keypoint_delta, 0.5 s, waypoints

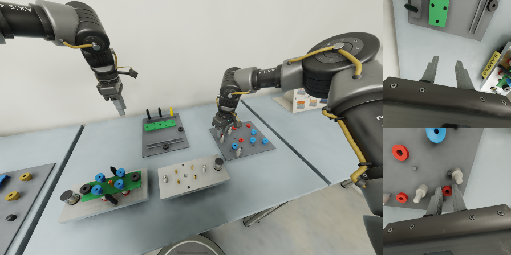R 151 469 454, 0 100 0, -81 0 -59, 20. L -289 308 443, 0 100 0, 27 0 -96, 36. Base. Head 1 43. Camera 1351, 0 68 73, 100 0 0

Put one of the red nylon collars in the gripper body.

R488462492483500488517500511 L500500500 E499500
